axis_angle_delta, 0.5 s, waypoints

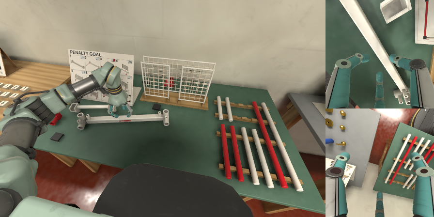R 486 -643 355, 0 0 -100, 21 98 0, 142, tips 0 -82 147, 71 41 147, -71 41 147. L 524 318 75, 0 0 -100, 97 25 0, 52, tips 0 34 146, 30 -17 146, -29 -17 146. Base. Head 12 47. Camera 104 15 613, 67 14 -73, 20 -98 0

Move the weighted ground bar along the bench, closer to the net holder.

right position: 0.0 0.0 0.0
left position: 0.0 0.0 -5.5; gripper: 5.1; thumb: 0.0 0.0 0.0; index: 0.0 0.0 0.0; middle: 0.0 0.0 0.0
base: 0.0 0.0 0.0
